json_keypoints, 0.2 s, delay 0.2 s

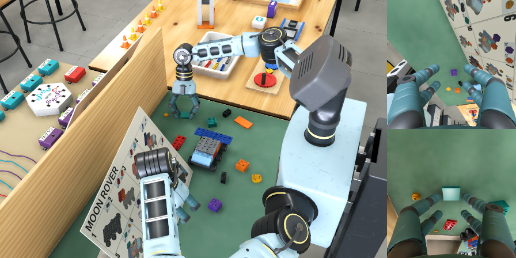R 539 -298 927, -10 33 -94, -95 -30 0, 37, tips 19 -27 131, 19 26 131, -19 26 131, -19 -26 131. L 332 183 1095, -8 -25 -97, 95 -32 1, 43, tips 19 30 131, 19 -29 131, -19 -30 131, -19 30 131. Base. Camera 39 718 1973, 29 -64 -71, -92 -39 -3
{"right": {"points": [550.5, -337.7, 1039.8, 565.5, -289.8, 927.2, 511.5, -306.8, 926.9], "thumb": [18.6, -26.9, 130.9], "index": [18.6, 25.8, 131.2], "middle": [-18.6, 26.2, 131.1], "ring": [-18.6, -25.8, 130.9]}, "left": {"points": [340.9, 212.9, 1210.5, 361.4, 173.2, 1094.8, 301.6, 193.5, 1094.5], "thumb": [18.8, 29.8, 130.9], "index": [18.6, -29.4, 131.2], "middle": [-18.6, -29.9, 131.0], "ring": [-18.6, 30.2, 131.2]}, "base": [0.0, 0.0, 0.000]}

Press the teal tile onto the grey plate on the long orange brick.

{"right": {"points": [550.7, -337.7, 1039.9, 553.0, -293.8, 927.2, 524.4, -302.9, 927.1], "thumb": [18.6, -12.8, 131.1], "index": [18.6, 11.7, 131.4], "middle": [-18.6, 13.1, 131.1], "ring": [-18.6, -12.8, 131.2]}, "left": {"points": [340.7, 212.9, 1210.6, 361.5, 173.1, 1094.9, 301.4, 193.5, 1094.4], "thumb": [18.8, 30.0, 130.9], "index": [18.6, -29.2, 131.1], "middle": [-18.6, -29.3, 131.1], "ring": [-18.6, 30.5, 131.3]}}
